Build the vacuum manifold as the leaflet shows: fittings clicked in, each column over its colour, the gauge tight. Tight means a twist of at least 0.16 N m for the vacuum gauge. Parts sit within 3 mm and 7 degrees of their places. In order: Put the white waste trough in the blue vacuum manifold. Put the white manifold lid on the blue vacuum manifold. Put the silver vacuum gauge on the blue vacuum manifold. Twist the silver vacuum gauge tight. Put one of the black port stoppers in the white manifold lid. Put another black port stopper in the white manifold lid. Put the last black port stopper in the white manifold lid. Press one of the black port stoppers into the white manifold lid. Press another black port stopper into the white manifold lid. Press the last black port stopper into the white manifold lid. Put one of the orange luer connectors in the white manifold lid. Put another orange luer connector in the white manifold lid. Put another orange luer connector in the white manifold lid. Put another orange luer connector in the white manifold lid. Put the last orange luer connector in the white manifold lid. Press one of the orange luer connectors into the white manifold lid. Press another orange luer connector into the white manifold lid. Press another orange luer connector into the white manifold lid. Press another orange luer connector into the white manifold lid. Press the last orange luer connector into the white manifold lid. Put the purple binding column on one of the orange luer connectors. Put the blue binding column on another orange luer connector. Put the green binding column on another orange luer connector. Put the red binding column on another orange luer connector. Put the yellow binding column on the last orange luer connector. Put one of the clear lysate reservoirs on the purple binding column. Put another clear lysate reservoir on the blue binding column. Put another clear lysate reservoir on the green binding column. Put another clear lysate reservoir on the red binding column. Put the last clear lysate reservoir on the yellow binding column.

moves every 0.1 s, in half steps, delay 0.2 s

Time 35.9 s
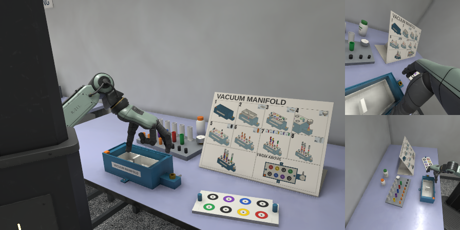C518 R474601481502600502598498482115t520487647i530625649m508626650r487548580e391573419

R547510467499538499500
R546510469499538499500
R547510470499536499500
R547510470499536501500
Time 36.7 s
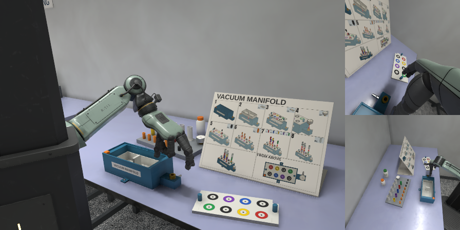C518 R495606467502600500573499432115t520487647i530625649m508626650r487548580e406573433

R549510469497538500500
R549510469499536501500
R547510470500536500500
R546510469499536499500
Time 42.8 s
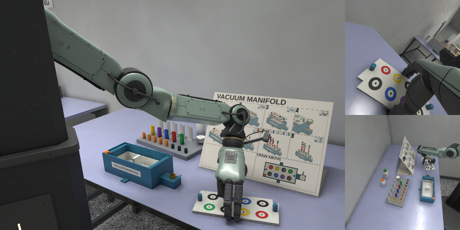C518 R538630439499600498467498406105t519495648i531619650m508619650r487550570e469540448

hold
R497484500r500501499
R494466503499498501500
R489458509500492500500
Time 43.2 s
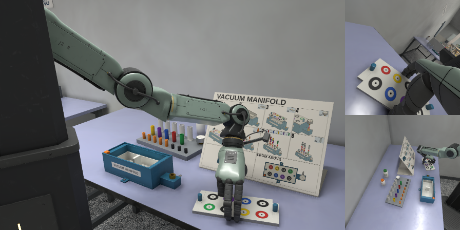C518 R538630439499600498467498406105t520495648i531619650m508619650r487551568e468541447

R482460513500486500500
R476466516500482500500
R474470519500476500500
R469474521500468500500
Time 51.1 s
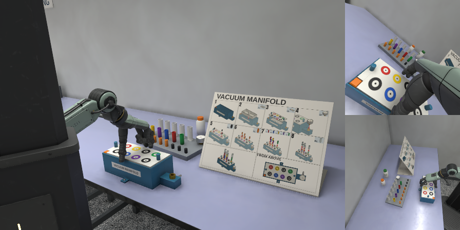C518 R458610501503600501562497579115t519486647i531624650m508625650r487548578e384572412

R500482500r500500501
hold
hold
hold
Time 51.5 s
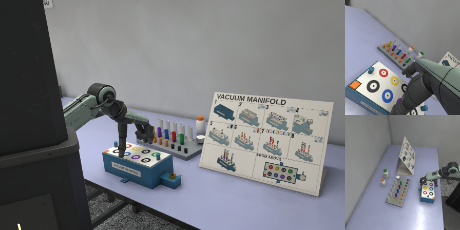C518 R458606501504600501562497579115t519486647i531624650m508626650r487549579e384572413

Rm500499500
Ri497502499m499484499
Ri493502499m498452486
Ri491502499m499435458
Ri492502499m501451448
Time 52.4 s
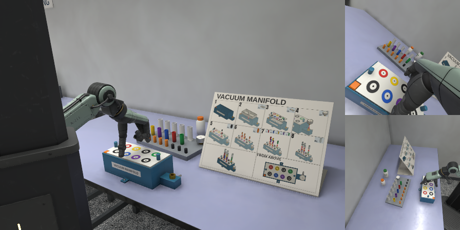C518 R458606501503600501562497579083t519487647i520624649m507554598r487548580e384572413

R506496505t500508501i500496501
R519488515t500512502i500492502
R539484529t500513501i500489501
R558484544t500512500i500489500
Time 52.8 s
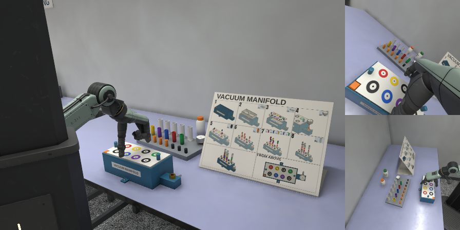C518 R459605502503600501562497579077t520491648i520622649m508553590r487548580e386572415

R571488553501502499500t500511500i500490500
R577490559t500511500i500491500
R581490560t500511500i500490500
R581490560503500500500t500510500i500489500
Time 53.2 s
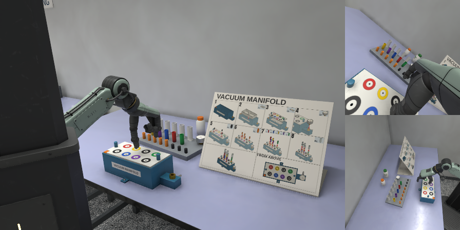C518 R472602512504600501562497578054t520507649i520608650m508553590r487548580e399573429

R580494561t500503500i500496500
R582496561504502498500t500502500i500496500
R582496561t500499500
R581496563t500507499i500490499m500500498r500500498
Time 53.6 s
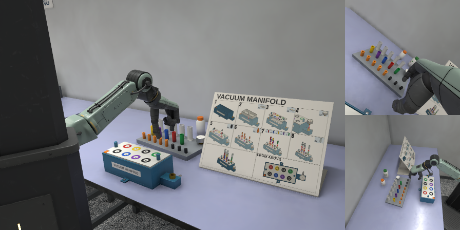C518 R490601525503600502562496578040t520516649i520597650m508553590r487548580e415570443

R580500561503500497500t500501500i500498500m500500499r500501500
R577504559t500505500i500495500r500501500
R571506553503502497500t500499500i500503500m500500501r500500501
R561510546i500502500
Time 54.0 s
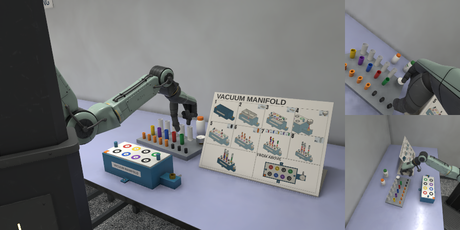C518 R508601539503600503563495578034t520519648i520592650m508553589r487549579e430563456

R548516537
R536522526
R523524516
R510522507
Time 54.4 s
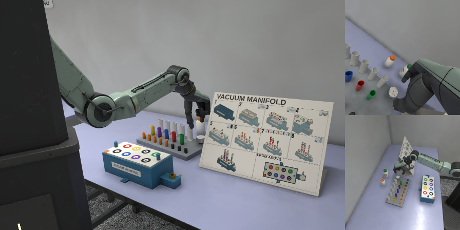C518 R520603548504600504563495577035t520519648i520593650m508553590r487549580e438557463

R501516501503500500500
hold
R497502500501500499500
hold
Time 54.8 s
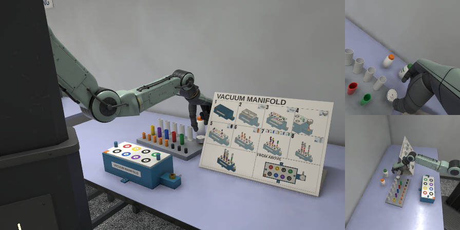C518 R523607550504600505563494577035t520519648i520593650m508553590r487549580e441555464

hold
R499520499
R497544500
R496554499
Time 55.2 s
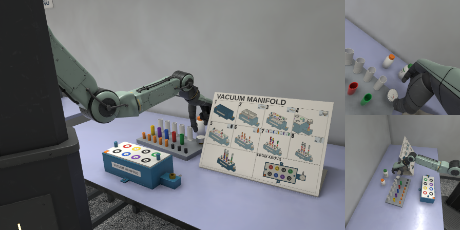C518 R523607550505600505563493577035t520519648i520593650m508553590r487549580e440555464

R497550500
R499542499
R500528500
R500514500
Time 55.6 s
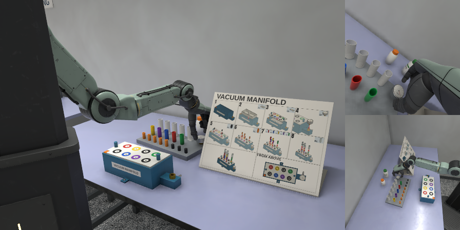C518 R523619550504600505563494577035t520519648i520594650m508553590r487549580e440555464

hold
hold
Rt500501500i500498500
Rt500505500i500495500
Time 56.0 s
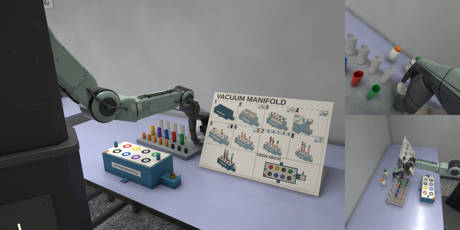C518 R523622550505600505563493577035t520519648i520594650m508553590r487549580e441555465

R501500499t500508500i500492500
Rt500510500i500490500
Rt500504499i500495499m500500499r500500499
Rt501511498i502488497m500500496r500500497
Rt501519496i503481495r500500496
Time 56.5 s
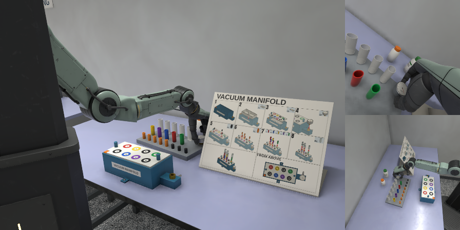C518 R523622550505600505563493577024t520526649i520586650m508552590r487549580e441555465

Rt502521495i503480495m500500496
Rt502522495i503480495m500500496r500500497
Ri503479495m500500496r500500497
Rm500500496r500500497
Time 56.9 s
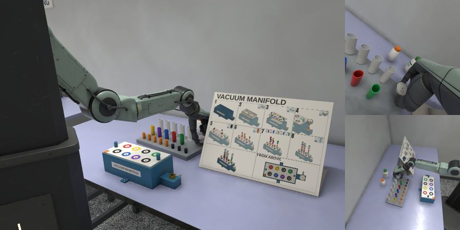C518 R523622550505600505563493577022t520527648i520584649m508553586r487549576e441555465

Rm500500496r500501497
Rm500500496r500501497
R500496500
R499478499m500501497r500501497
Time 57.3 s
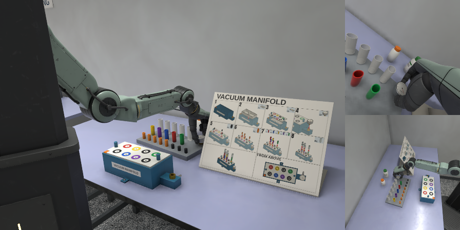C518 R523622550505600505563493577021t520528648i521584650m508553580r487549572e441555465

R494460495
R481456477500498500500
R465458456500494500500r500501499
R454460438500492500500
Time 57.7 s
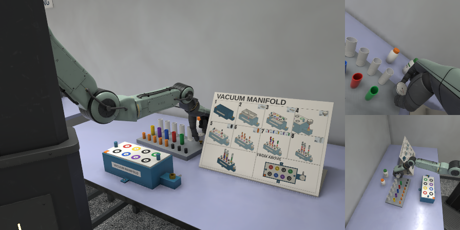C518 R522617550505600505563493577022t520528648i521584650m508554576r487550569e440556464

R448464427501492501500
R448472415500494503500
R451480407499494501500
R456488401
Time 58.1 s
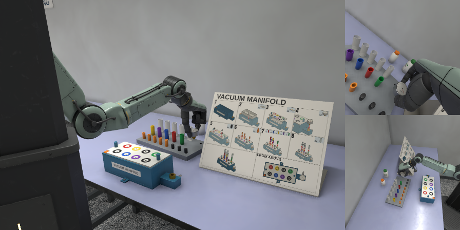C518 R512608535505600506559492580022t520528648i521584650m508554576r487551568e427566449

R460494396
R464498395497498503500
R467502395
R469506396499498501500
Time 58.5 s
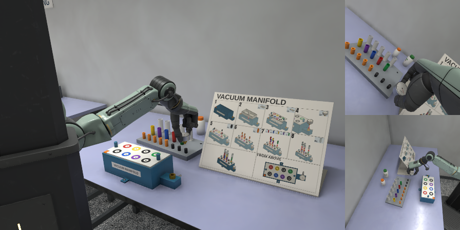C518 R502605513505600506557492582022t520528648i521584650m508554576r487551568e414571436

R469506399
R472508405499498501500
R475510416
R480514431499498501500
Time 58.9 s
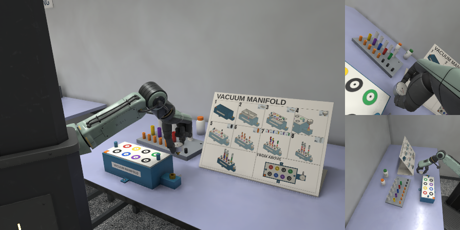C518 R495606490505600506556492582022t520528648i521584650m508554576r487551568e401573428

R486520448
R491522466499498501500
R494522486
R498516496
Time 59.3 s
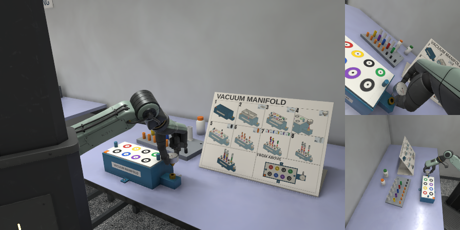C518 R491609477504600506555492583022t520528648i521584650m508554576r487551568e395573425

hold
hold
R500500500
hold
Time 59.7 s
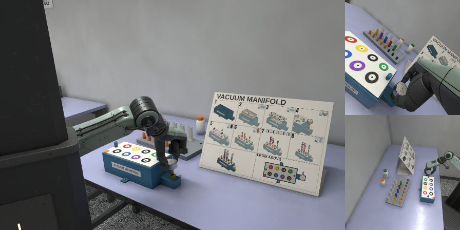C518 R491612476504600506555493583022t520528648i521584650m508554576r487551568e394573425

R501502499497500500500
R506506497494500503500
R504510498496500504500t503522495i502480495
R503510500
R500510500
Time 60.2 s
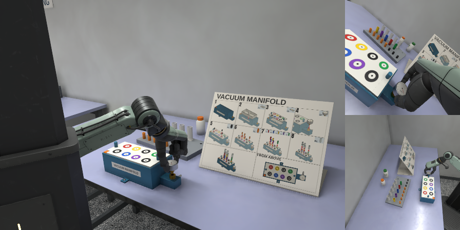C518 R492613475502600503555496584022t520528648i520584650m508554576r487551568e396573426

R500508500
R499506499
R500506500
R500506500
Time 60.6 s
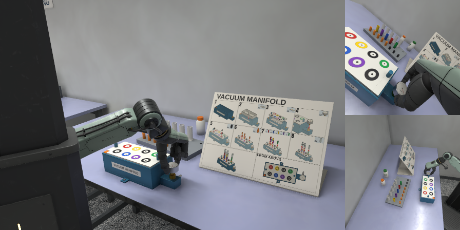C518 R492615475502600503555496584022t521528648i520584650m508554576r487551568e396573426

hold
hold
R500502500499516501500
R500502500499532501500t500522494
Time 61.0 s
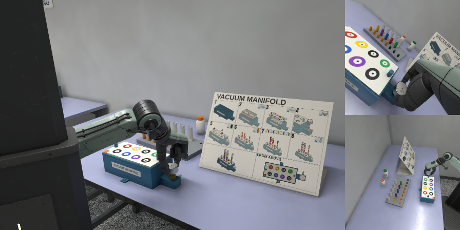C518 R492616475502600504555496584022t521528649i520584650m508554576r487551568e396573426

R500502500499538499500
R500502500499538499500
R501502499500538500500
R501502499500536500500
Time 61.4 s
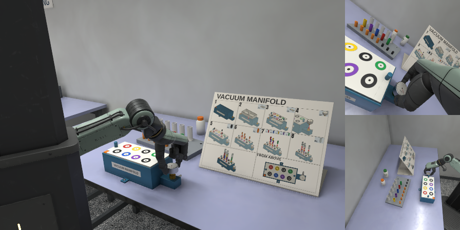C518 R491616475502600502574497567022t521528648i520584650m508554576r487551568e390573424

R501502499500526500500
R501502499500516500500
R501500499
R501496499
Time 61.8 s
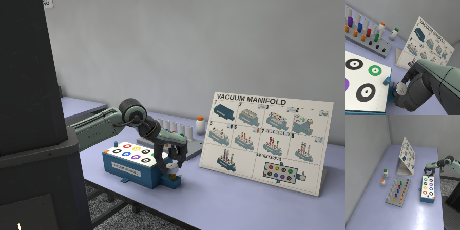C518 R491616475503600502586496550022t521528648i520584650m508554576r487551568e388573422

R500494500
R500492500
R501492499
hold
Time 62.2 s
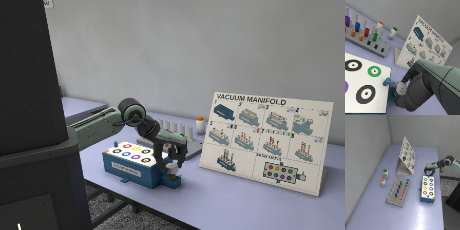C518 R491616475503600502587497550022t521528648i520584650m508554576r487551568e387573422

hold
Rt500511498i502489498
Rt501500500i500499500
Rt500499500i500501500
hold
Rt500500499i500501500
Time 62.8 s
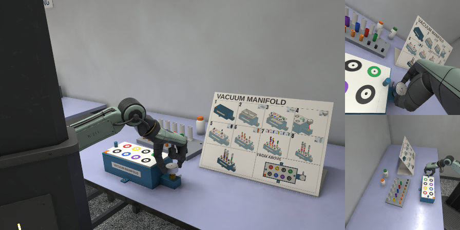C518 R492615475503600502587496550024t521526649i520584650m508554576r487551568e388573422

Ri500501500
Rt500496500i500505500m500500501r500500501
Rt499492500i500508500m500499506r500498505
Ri500506500m500500507r500499506
Rt499497500m500500507r500499507
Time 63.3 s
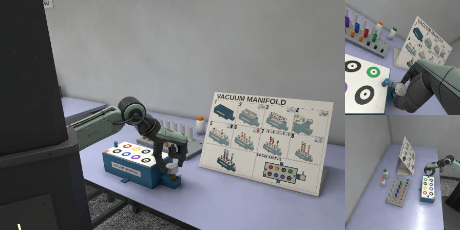C518 R492615475503600502587497550029t521523648i520589650m508554577r487551568e388573422

Rm500500507r500499506
Rm500499506r500498505
R500500500500492500500r500499503
R499502501500478497500m500500502
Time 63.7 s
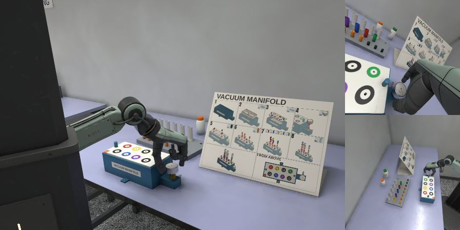C518 R492615475503600502587497550036t520518648i520593650m508553585r487549576e388573422

R500502500501470496500r500500501
R499502499503466497500
R499502499501466499500
R500502500501466499500
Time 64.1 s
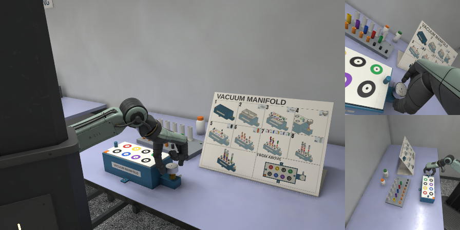C518 R492615475504600503577495564035t520518648i520593650m508553589r487548579e389573423

R494502495501474499500
R485500483
R489498473
R502498469
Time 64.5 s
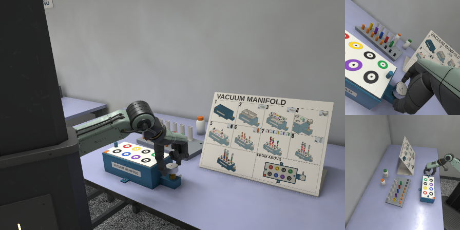C518 R491615475505600505562493578035t520519648i520593650m508553589r487548580e391573424

R509500464
R503500462i500491500
R488502464i501489499
R474502470i501488499
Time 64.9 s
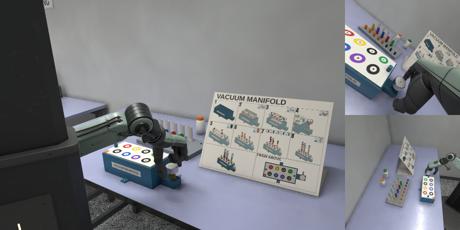C518 R491615468505600505561493579039t520519648i519601650m508553589r487548580e389573425

R463502481i502488499
R456502497i502490500
R458502513
R465502522i501501501
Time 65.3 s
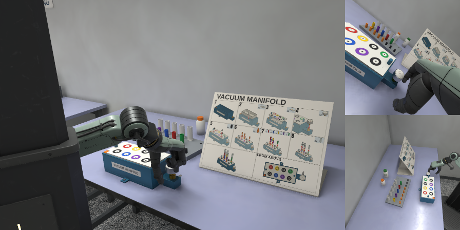C518 R488615462505600505562492578034t520518648i519590649m508553589r487548580e385573425

R478502529i501504501
R491502536i500506501
R505502538i500508501
R518502533i499510501
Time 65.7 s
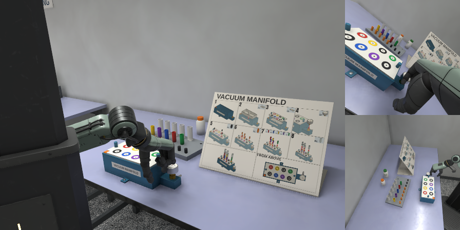C518 R480615466505600505561493579031t520519648i521585649m508553589r487548580e378572423

R532502525i498512500
R541500514i497513500
R545500499i496512500
R545500482500502500500i496505500
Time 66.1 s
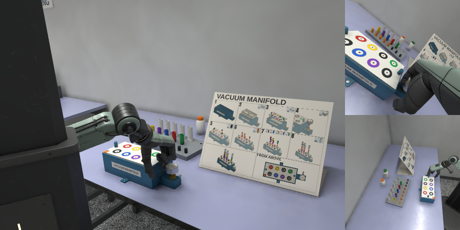C518 R482615473504600505560493579032t520519648i523587650m508553589r487548580e383572422

R530500471i497499500
R515498467i499496500
R502500466i500494500
R491502466i501492500
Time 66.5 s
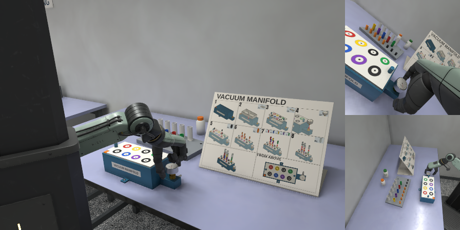C518 R491615469504600505561493579040t520519648i518602650m508553589r487548580e390573425

R478502471i501491500
R467502480i502489500
R457502493i502487500
R452502510i502489499
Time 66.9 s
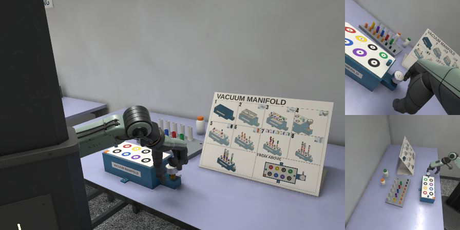C518 R490615463505600505562493578040t520518648i517602650m508553589r487548580e387573425

R460504525
R474502533i501501500
R490502537i500504501
R504502537i500506501
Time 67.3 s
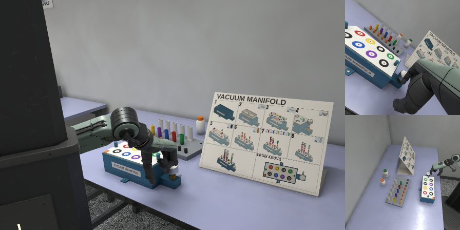C518 R481615464505600505562493578031t520519648i520585649m508553589r487548580e379572423

R515502534i499510501
R528502529i498513501
R542502517i497515501
R548502501i497514501
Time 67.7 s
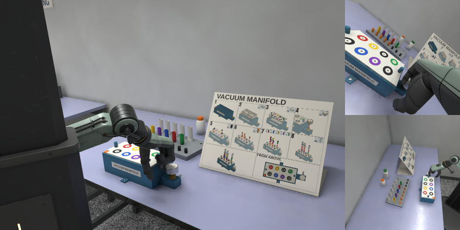C518 R480615472504600505560493579030t520519648i522584649m508553589r487548580e382572422

R546500483i496509501
R535500472i497501500
R516498468i498497500
R503498467i500495500
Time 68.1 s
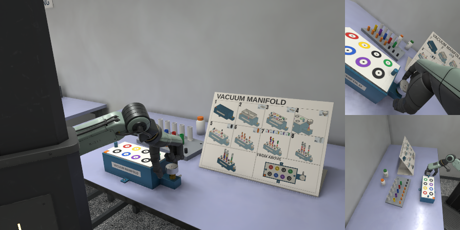C518 R488616472504600505561493579039t520519648i519602650m508553589r487548580e388573424

R492500468i501493500
R479502469i501491500
R468502478i502490500
R459502491i502488500
